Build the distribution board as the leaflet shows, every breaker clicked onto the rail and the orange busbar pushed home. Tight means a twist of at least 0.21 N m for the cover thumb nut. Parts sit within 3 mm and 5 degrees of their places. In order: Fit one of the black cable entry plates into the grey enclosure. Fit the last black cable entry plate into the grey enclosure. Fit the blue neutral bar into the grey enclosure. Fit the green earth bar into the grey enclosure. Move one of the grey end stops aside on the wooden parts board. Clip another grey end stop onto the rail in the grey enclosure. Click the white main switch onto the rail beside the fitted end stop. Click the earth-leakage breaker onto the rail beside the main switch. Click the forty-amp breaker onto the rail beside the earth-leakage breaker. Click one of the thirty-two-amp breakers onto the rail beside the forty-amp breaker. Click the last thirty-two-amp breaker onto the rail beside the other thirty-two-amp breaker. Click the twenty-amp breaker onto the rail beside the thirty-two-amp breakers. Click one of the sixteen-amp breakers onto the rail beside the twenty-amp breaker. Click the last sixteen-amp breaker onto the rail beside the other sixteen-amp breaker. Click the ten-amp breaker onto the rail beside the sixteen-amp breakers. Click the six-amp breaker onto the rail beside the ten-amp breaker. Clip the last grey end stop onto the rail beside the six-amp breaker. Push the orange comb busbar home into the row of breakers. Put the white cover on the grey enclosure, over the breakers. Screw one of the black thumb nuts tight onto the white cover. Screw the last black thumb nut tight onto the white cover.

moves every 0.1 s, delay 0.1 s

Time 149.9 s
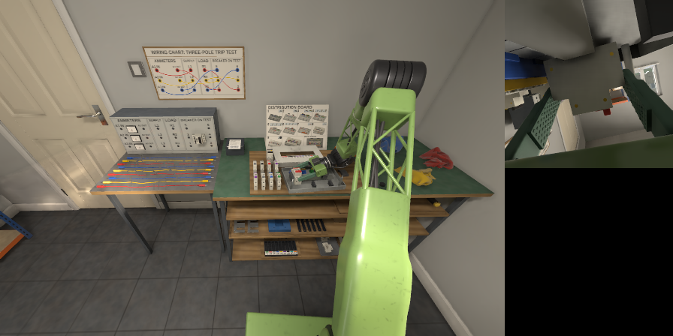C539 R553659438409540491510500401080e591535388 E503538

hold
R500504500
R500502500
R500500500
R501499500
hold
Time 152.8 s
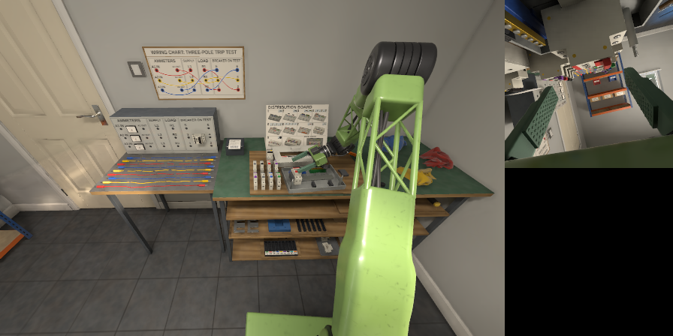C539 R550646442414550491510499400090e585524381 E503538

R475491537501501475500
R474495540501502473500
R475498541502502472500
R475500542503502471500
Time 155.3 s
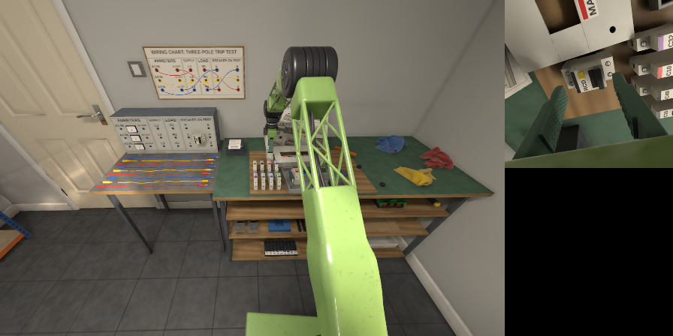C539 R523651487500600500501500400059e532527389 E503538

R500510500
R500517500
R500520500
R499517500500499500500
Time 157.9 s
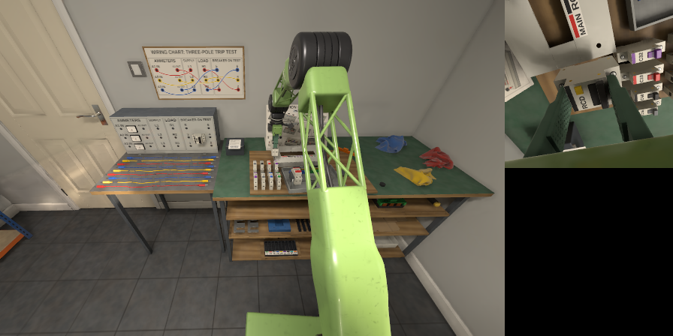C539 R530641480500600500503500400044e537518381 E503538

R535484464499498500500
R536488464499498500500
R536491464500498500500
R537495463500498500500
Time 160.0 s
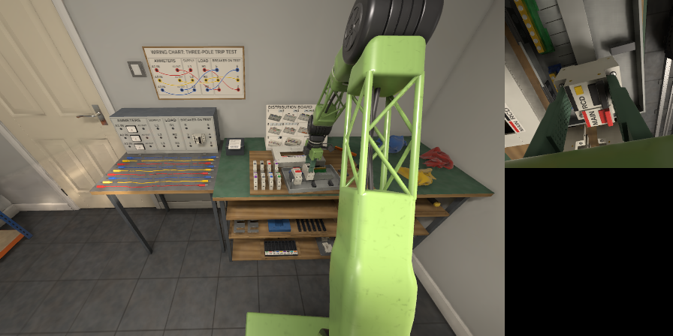C539 R570652440500600500509500400044e559502363 E503538

R489507499
R489507499500499500500
R491507499
R494507499
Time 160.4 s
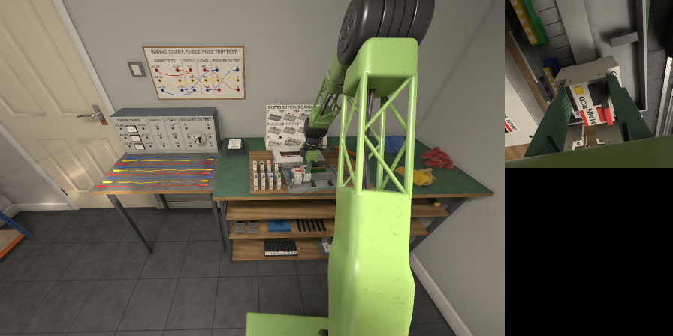C539 R565655439500600500510500400044e557504365 E503538

R497506500
R498507500
R499506500
R500506500
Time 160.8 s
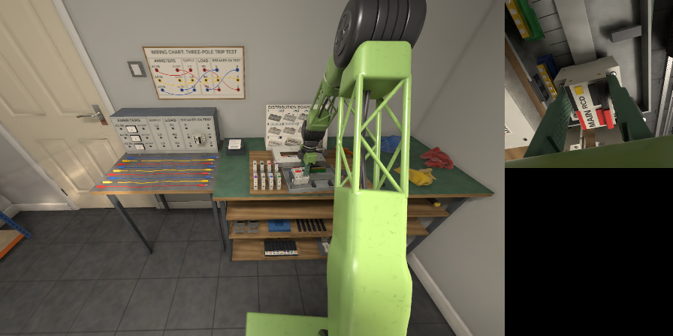C539 R564659439500600500510500401044e556505367 E503538

R500507500
R500508500
R500509500
R500508500
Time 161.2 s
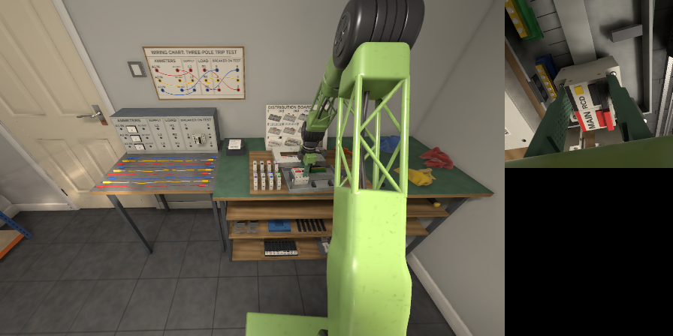C539 R564659439500600500510500401044e556505368 E503538

R500505500
R500502500
R500499500
R500497500
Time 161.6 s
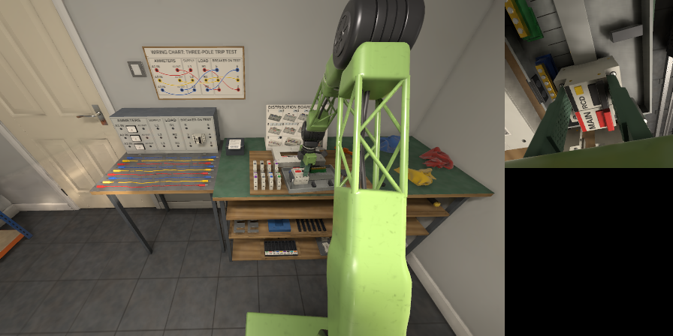C539 R564659439500600500510500401044e556505367 E503538

hold
hold
R500499500
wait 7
R500500500500500500511
hold
hold
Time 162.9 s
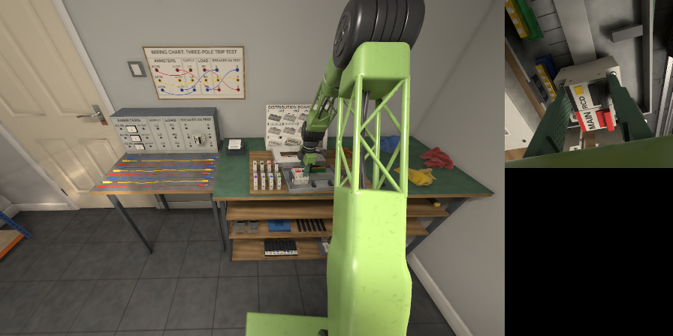C539 R564659439500600500510500401055e556505367 E503538

hold
R500498500
R500491500
R499483500
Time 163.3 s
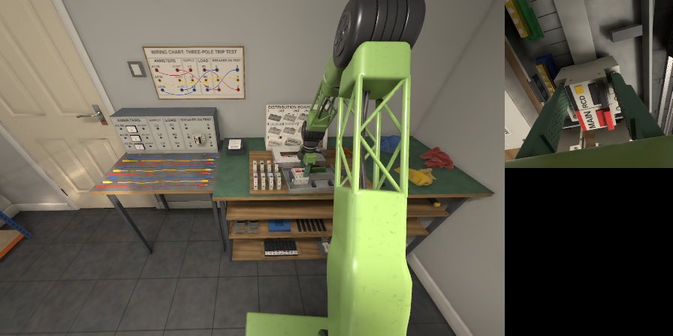C539 R564658439500600500510500401055e556505367 E503538

R497478501
R492476503
R478477507500501500500
R465481512500502500500
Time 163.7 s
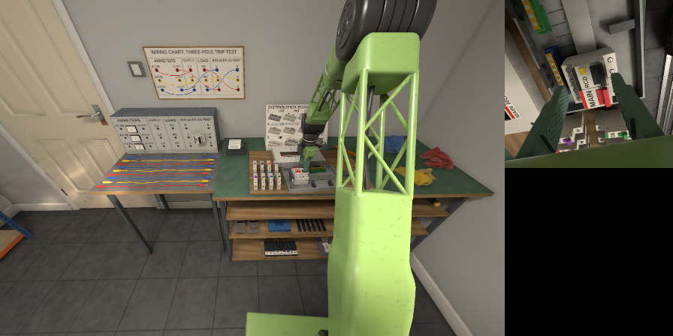C539 R561648440500600500510500400055e555501362 E503538

R457487516500502500500
R455491516500502500500
R453494516500502500500
R452497517500502500500
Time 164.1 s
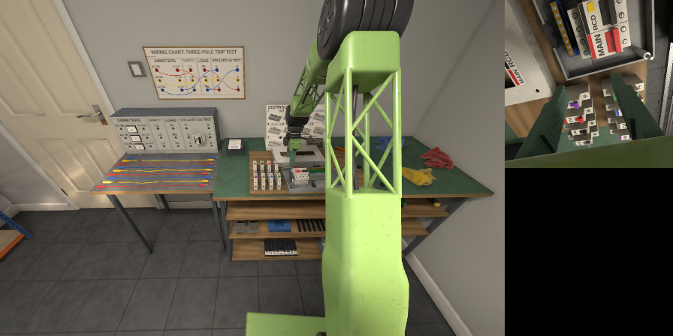C539 R542643447500600500507500400055e545500362 E503538

R452500517500502500500
R453502517500502500500
R456506516500502501500
R461510514500502501500
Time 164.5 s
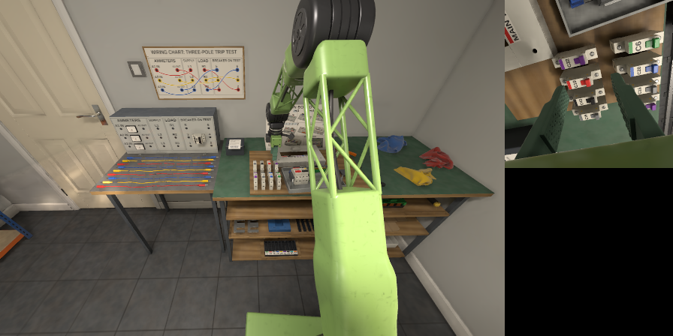C539 R522643454501600500504500400055e533504366 E503538

R471513511
R481515506
R491513503
R497509501
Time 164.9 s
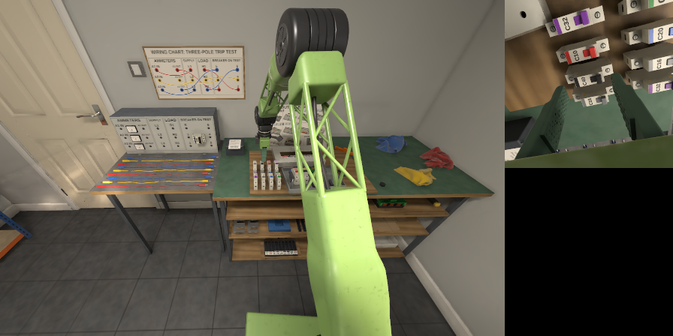C539 R510649458500600500502500400055e526510371 E503538

R500506500
R500504500
hold
hold
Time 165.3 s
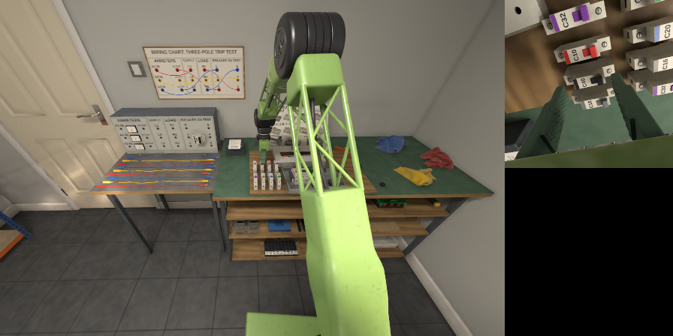C539 R510651458500600500502500400055e525511373 E503538

R501501500500500500504
R501509500
R500517500
R500520500
R500517500500501500500
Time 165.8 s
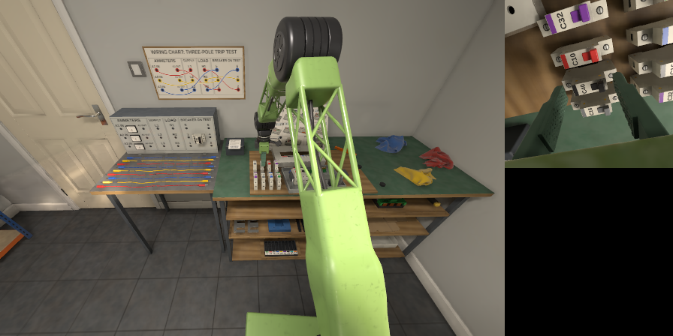C539 R510656458500600500502500400059e525513375 E503538

R500513500
R500509500
R500504500
hold
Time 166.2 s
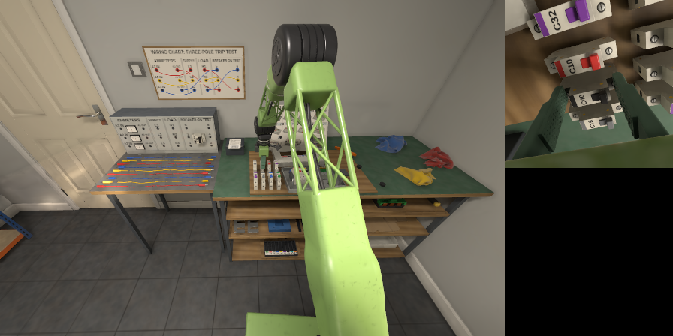C539 R510661458500600500501500400059e524516378 E503538

R500500500
hold
R500500500500500500470
hold
hold
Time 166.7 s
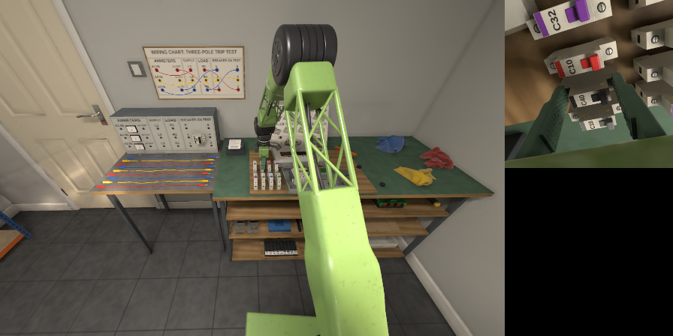C539 R510661458500600500501500400046e524516378 E503538

hold
hold
hold
R500498500
R500491500
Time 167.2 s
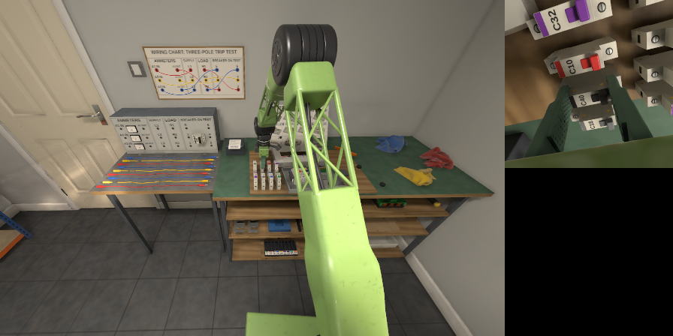C539 R510661458500600500501500400044e524516378 E503538

R500481500
R501467500
R503457499
R511452497
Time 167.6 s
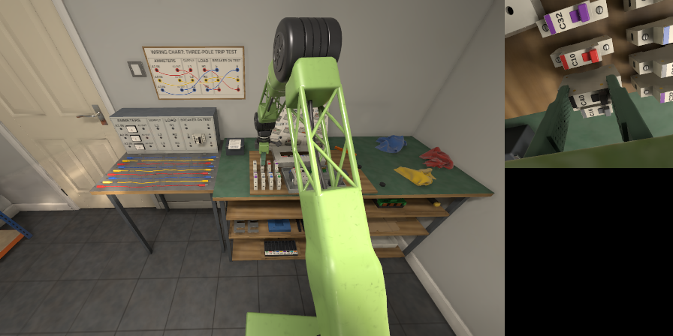C539 R510653458500600500501500400044e525512374 E503538

R522455495500499500500
R534464491
R542472488500498500500
R548482488
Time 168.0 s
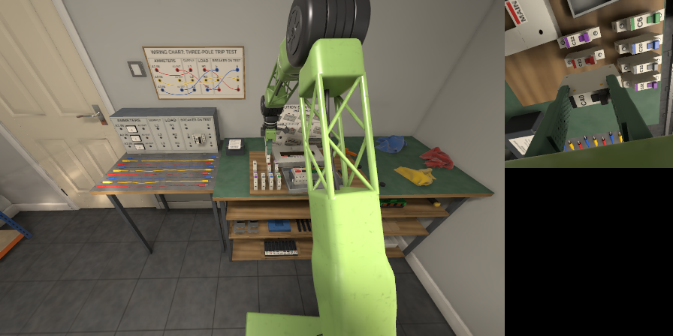C539 R522633455500600500503500400044e534501361 E503538

R550488487500498500500
R551495487
R552499486500498499500
R552505487499498499500
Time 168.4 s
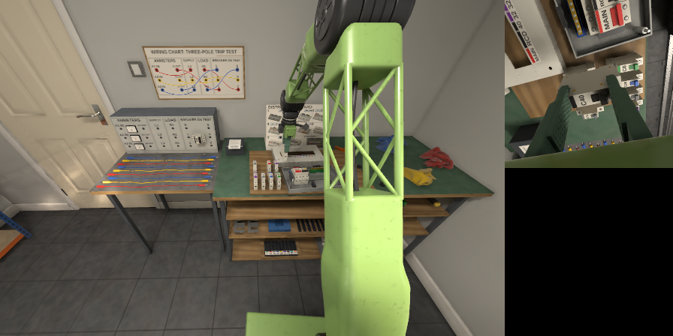C539 R541629450499600500505500400044e543497357 E503538

R551508487500498500500
R550512487500498500500
R548518487
R541526490500499499500
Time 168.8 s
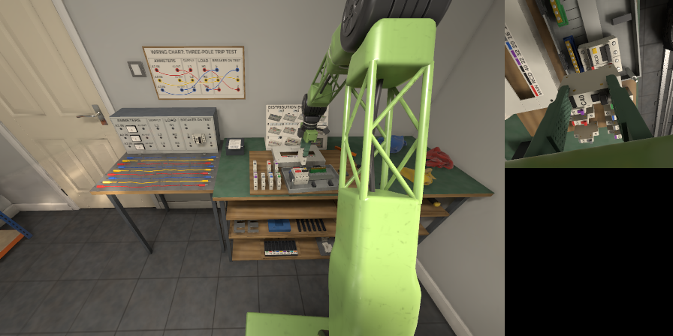C539 R563632444499600500508500400044e555496355 E503538

R533531491500499499500
R519532495500499500500
R506529498
R500521500
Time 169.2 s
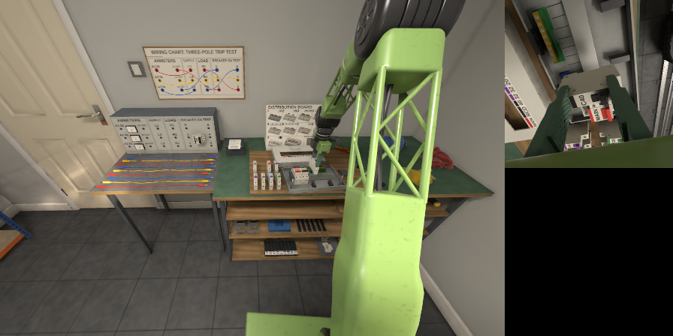C539 R577646440500600500510500400044e564501361 E503538

R500513500
R500507500
R500503500
R500502500
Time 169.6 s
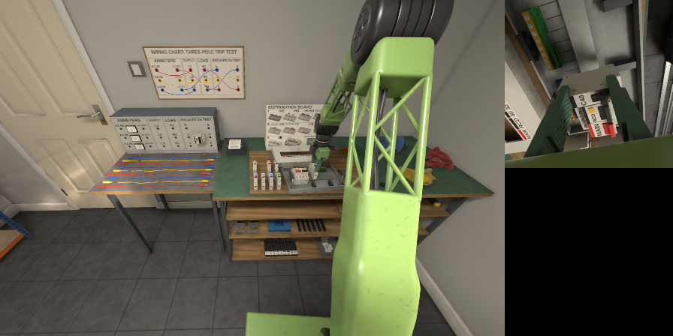C539 R577652441500600500510500400044e564503363 E503538

hold
hold
hold
R496502499
R491506499
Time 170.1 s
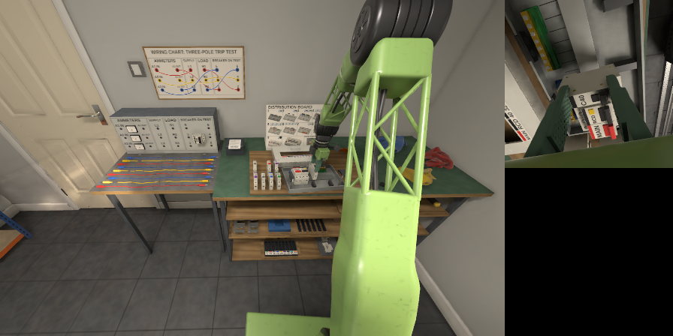C539 R577652441500600500510500400044e564503364 E503538

R488508499
R489508499
R491507499
R494506499
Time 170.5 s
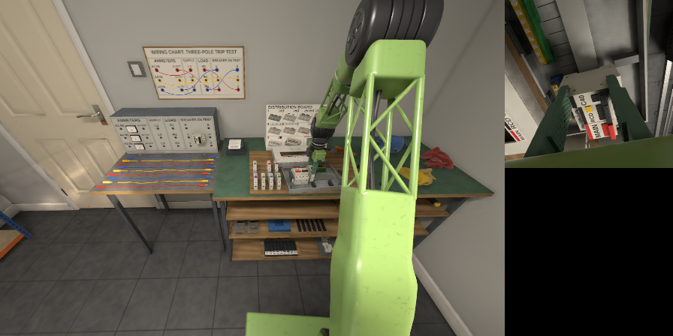C539 R573655440500600500510500400044e562504365 E503538

R497506499
R498507500
R499507500
R500506500
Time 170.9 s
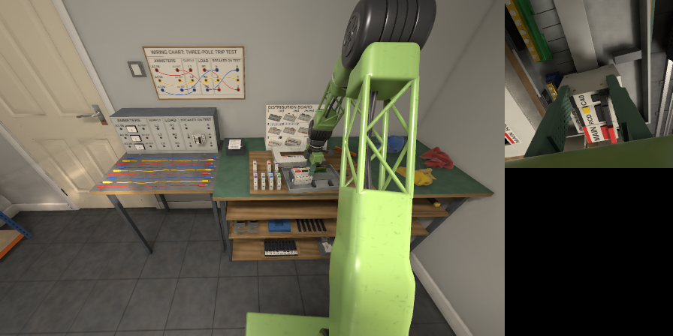C539 R571658440500600500510500400044e561506367 E503538

R500506500
R500508500
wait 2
R500505500
R500502500
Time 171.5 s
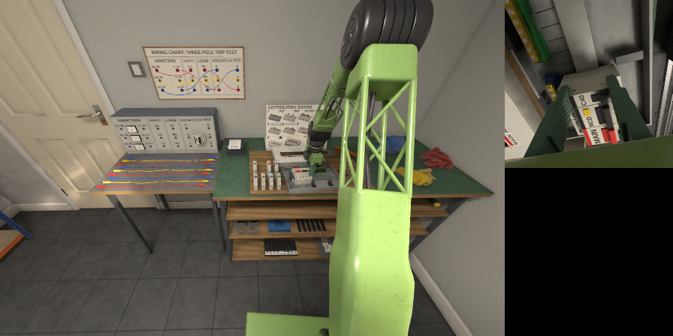C539 R571659440500600500510500400044e561506368 E503538

R500499500
R500498500
R500497500
hold
hold
R500499500
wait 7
R500500500
hold
hold
hold
R500500500500500500514
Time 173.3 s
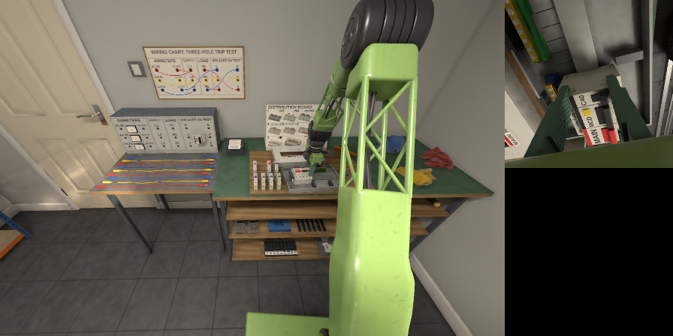C539 R571659440500600500510500400044e561506368 E503538

hold
hold
hold
R500499500
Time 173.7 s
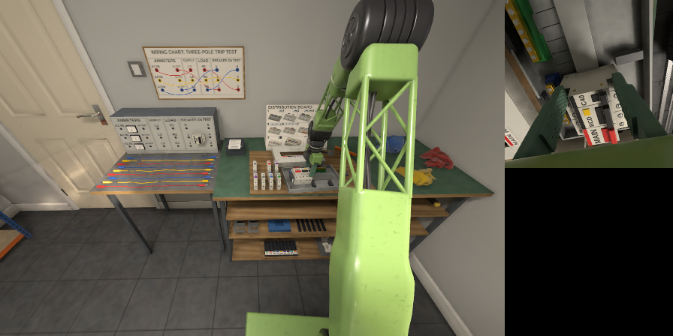C539 R571659440500600500510500400058e561506368 E503538

R500492500
R498483501
R488473505
R477469510500501500500
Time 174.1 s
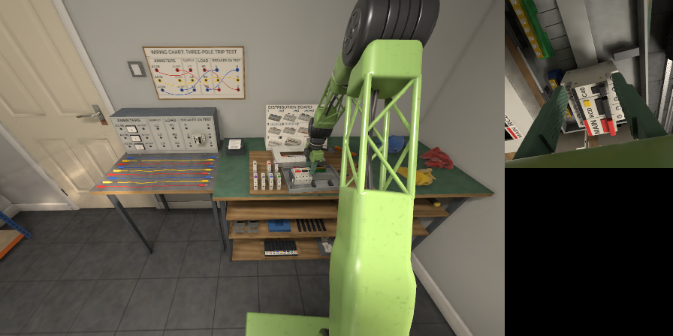C539 R569652441500600500510500400058e559503364 E503538

R465473515500502500500
R458480519500502500500
R453490522500502500500
R452496522500502500500
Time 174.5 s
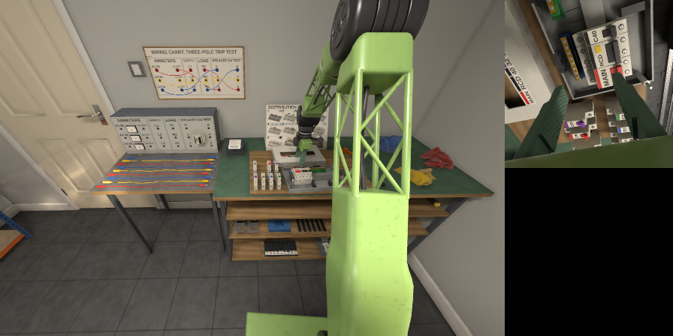C539 R555643447500600500507500400058e552501362 E503538

R453502521500502500500
R456507520500502500500
R465512516500502500500
R475516511
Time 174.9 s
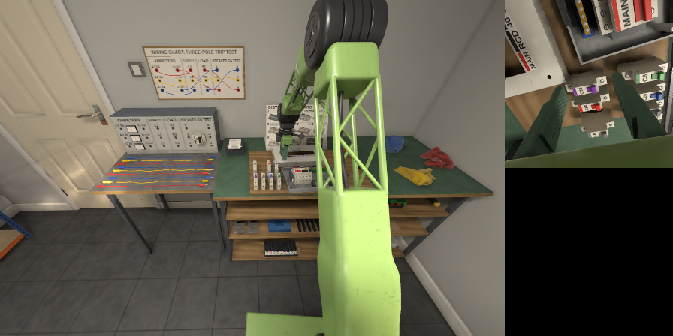C539 R535645456501600500504500400058e541505368 E503538

R486514506
R495512502
R500507500
R501504500
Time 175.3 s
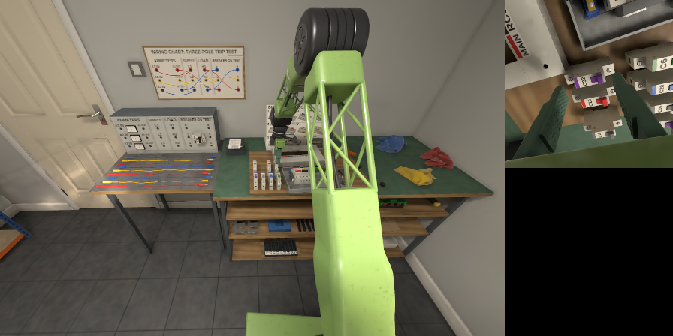C539 R530650459501600500504500400058e536510373 E503538

R500502500
hold
hold
hold
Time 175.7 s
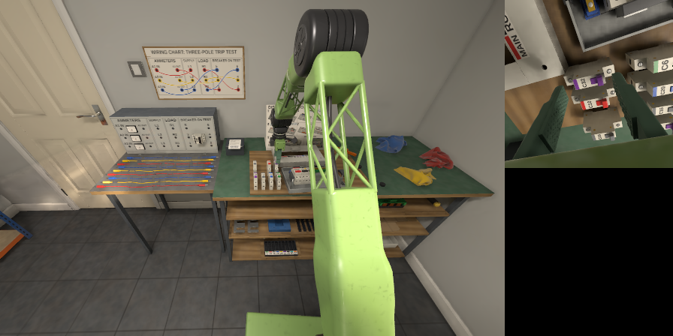C539 R530651459500600500504500400058e536510373 E503538

R500509500
R500517500
R500520500
R500517500
R500513500
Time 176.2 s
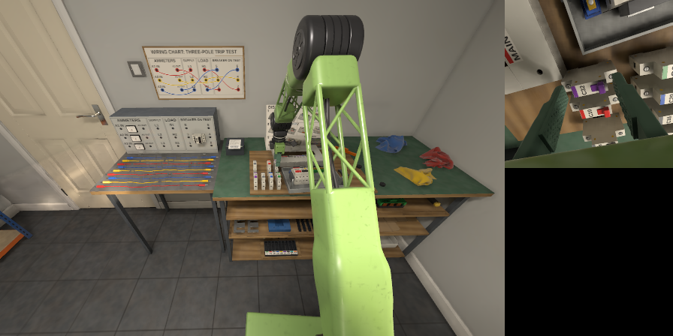C539 R530658458500600500504500400058e536514377 E503538

R500509500
hold
R500501500
hold
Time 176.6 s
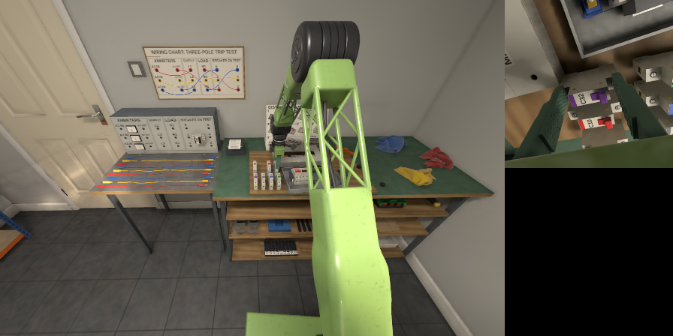C539 R530661459500600500504500400058e536515378 E503538

hold
R500500500500501500471
hold
hold
hold
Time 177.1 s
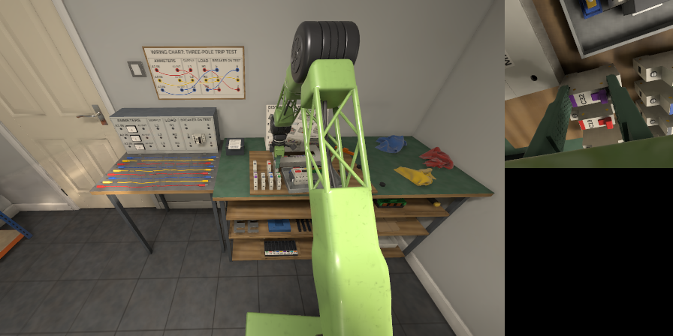C539 R530661459500600500503500400045e536515378 E503538

hold
hold
R500496500
R500487500500499500500
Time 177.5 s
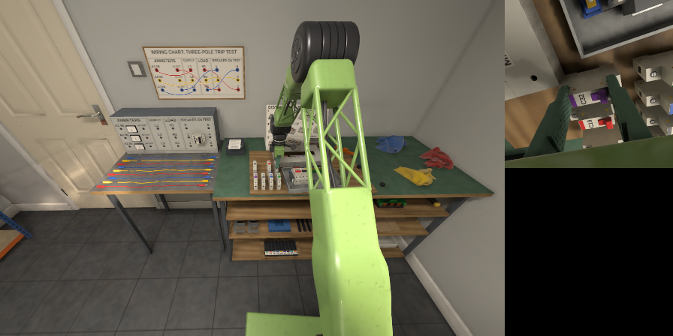C539 R530661458500600500503500400044e536515378 E503538

R500477500
R500469500
R505466499
R514468495
